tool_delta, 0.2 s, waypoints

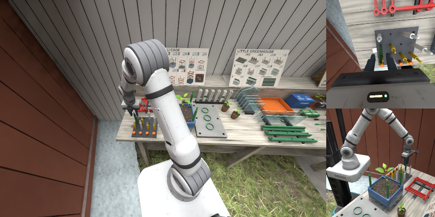R -208 610 494, 1 100 -1, 100 -1 -3, 31. Base. Head -18 48. Camera 735, 0 74 67, 100 0 0

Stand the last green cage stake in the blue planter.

R499501523500500500500 E501500
